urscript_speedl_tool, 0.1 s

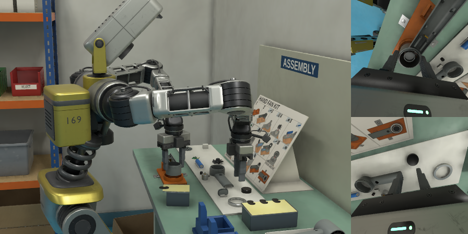R 222 541 1460, 0 100 0, 20 0 -98, 36. L -2 542 1562, 0 100 -1, 85 0 52, 55. Base. Camera 604, 0 23 97, 100 -1 0

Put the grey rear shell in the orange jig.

speedl(in_tool([0.000, 0.000, 0.000, 0.00, 0.00, 0.00]), a=5) # right
rq_move(171) # right
speedl(in_tool([0.003, 0.002, 0.042, 0.00, 0.00, 0.00]), a=5) # left
rq_move(137) # left
set_base([0.000, 0.000, 0.00])
